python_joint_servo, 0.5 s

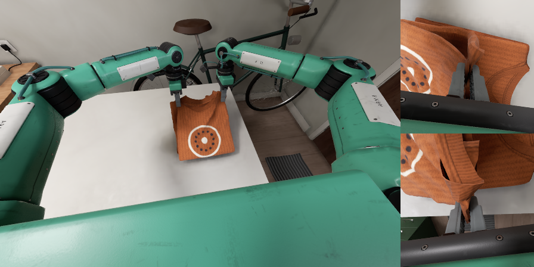R joints 83 35 -88 84 -87 95 -41, 631 -197 166, -19 0 -98, 98 1 -19, 9. L joints 85 14 -91 73 95 -92 -30, 630 16 166, -19 1 -98, 98 1 -19, 9. Torso joints 670. Base. Head -9 56. Camera 127 -12 648, 55 -8 -83, -15 -99 0
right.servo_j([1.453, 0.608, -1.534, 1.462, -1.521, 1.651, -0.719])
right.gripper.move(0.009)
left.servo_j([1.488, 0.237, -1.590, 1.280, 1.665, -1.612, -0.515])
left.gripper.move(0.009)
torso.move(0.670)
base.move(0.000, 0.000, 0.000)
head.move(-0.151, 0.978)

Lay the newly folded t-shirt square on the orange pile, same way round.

right.servo_j([1.413, 0.508, -1.553, 1.223, -1.528, 1.648, -0.855])
right.gripper.move(0.006)
left.servo_j([1.436, 0.132, -1.600, 1.013, 1.662, -1.616, -0.679])
left.gripper.move(0.006)
base.move(0.000, 0.000, -0.001)
